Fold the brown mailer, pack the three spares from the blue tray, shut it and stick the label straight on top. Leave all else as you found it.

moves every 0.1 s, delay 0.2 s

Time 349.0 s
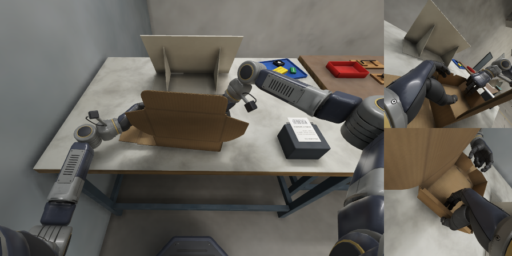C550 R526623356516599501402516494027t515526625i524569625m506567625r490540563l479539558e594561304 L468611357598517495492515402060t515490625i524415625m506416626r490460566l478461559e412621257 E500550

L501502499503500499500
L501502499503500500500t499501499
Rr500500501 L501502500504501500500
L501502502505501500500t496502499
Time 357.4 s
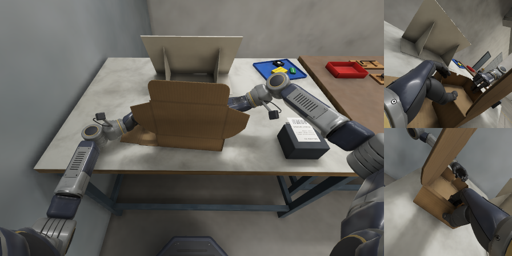C550 R530622358476597501403476501003t516538624i523557625m504555625r489545558l478541551e603578293 L469615361598517493490517402047t519482624i524420625m508420625r490459565l478460558e413620262 E500550

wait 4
Rt502535482m501487493
hold
hold
hold
R500504500499501493500t501533483m500488493
R500506499499501486500t501531484i498488496e496481511
R499509499498500485500t500530485i498489496m500489494r500499499e494478512
R499512499498500486500t500529485r500499499
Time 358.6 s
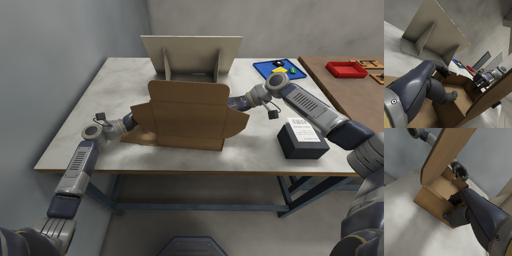C550 R530622358480598501402480501003t515538624i523557625m505556625r490545558l478541551e603576294 L469615361598517493490517402048t519483624i524420625m508420625r490459565l478460558e413620262 E500550

R500515499499500487500t500527487
R500518500499500489500t503526488i498487495
R501520500498500492500
R502522499498500495500t503526488
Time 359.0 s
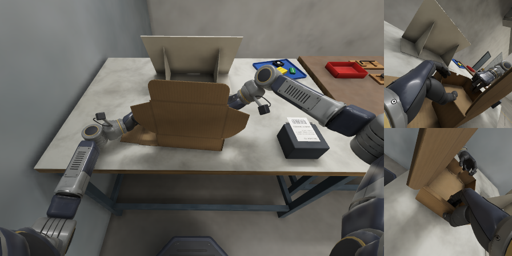C550 R530623358500600501400500502003t515539623i523558625m505556624r490543555l478541551e601567299 L469615361598517493490517402048t519482624i524420625m508419625r490459565l478460558e413620263 E500550

R503523499
R503523499
hold
hold
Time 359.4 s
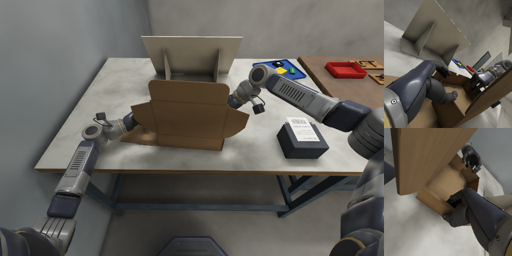C550 R530624359506600501400506502003t516538624i524557625m505555623r490543554l478541551e599565301 L469615361598517493490517402048t519482624i524420625m508419625r490459565l478460558e413620263 E500550

R504524499 L502503501
R504525499 L502500501
R504525499 L502498501
R504525499 L502496502e496498500
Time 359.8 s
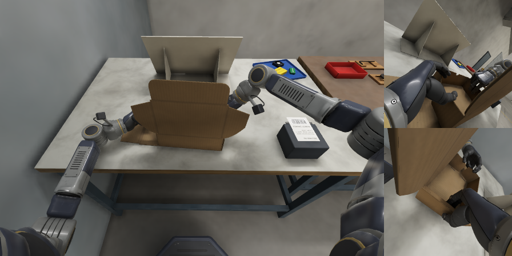C550 R529624359507600502400507502003t516537624i524556624m505554623r490543553l478541551e599565302 L470615361598517493490517402048t518483624i524420625m508419625r490459565l478460558e413620263 E500550

L501494502e495497500
L500493502t499502500r500500501l500500501e496497500
L501492502
L501492502
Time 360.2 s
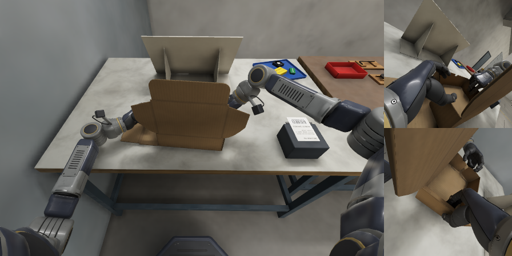C550 R529624359507600502400507502003t516537624i524556624m505554623r490543552l478541551e599565302 L470612361598517493490516402051t515486624i524420625m507419625r490459565l478460558e412620263 E500550

hold
hold
R501502502500500500500
hold
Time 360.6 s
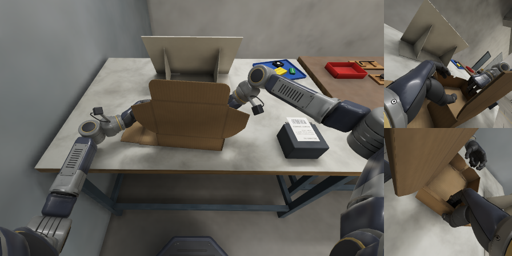C550 R529624359507600502400507502003t516536624i524555624m505554623r490543552l478541551e599566302 L470610361598517493490516402053t515487624i524420625m507419625r490459566l478460559e411619264 E500550

hold
hold
hold
R502514497497500501500 L500499499
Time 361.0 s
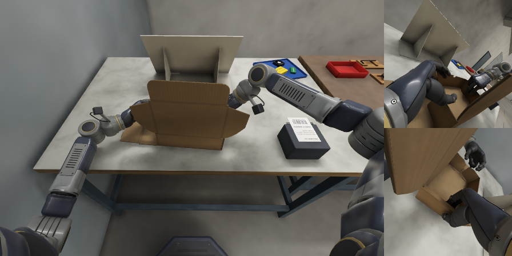C550 R529623359507600503400507502003t516537624i524556625m505555623r490543555l478541551e599565300 L470610360598517493490516402053t515487624i524420625m507419625r490459566l478460559e410619262 E500550

R503524495496499502500 L500498499
R503525495496499501500e497512500 L500495500
L500493501
L500495502
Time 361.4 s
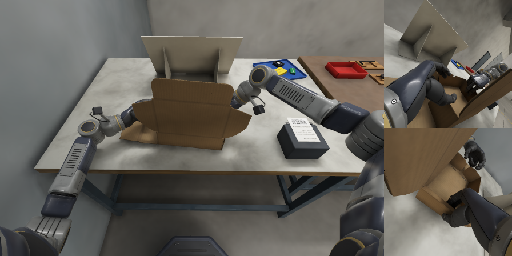C550 R530625360505600502400505501003t516536624i524555624m505554623r490543553l478541551e599567301 L470609360598517493490516402053t515487624i524420625m507419625r490459566l478460559e411619263 E500550

hold
hold
hold
hold
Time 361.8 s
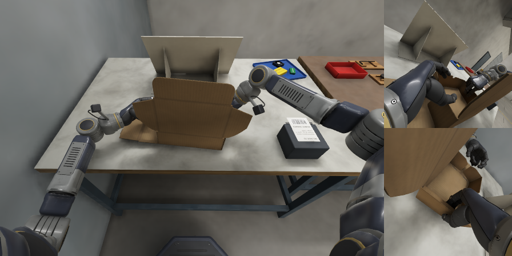C550 R529625360505600502400505501003t516535624i523555624m505553622r490543553l478541551e599567301 L469607361598517493490516402053t515487624i524420625m507419625r490459566l478460559e410618264 E500550

hold
L501501502
hold
hold
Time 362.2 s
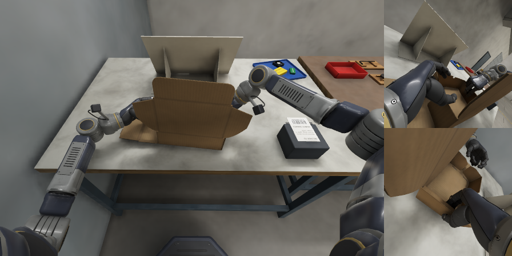C550 R529625360505600502400505501003t516535624i523555624m505553622r490543553l478541551e599567301 L469607361598517493490516402053t515487624i524420625m507419625r490459566l478460559e410618264 E500550

hold
R503517496t504534483i497488494m500490495 L499500501502501501500
R503512498497500498500t504535482i497487494m500489494 L496500502504503503500
R502509498497500497500t504535482 L492500501506506507500
R502506498 L488500500510509510500
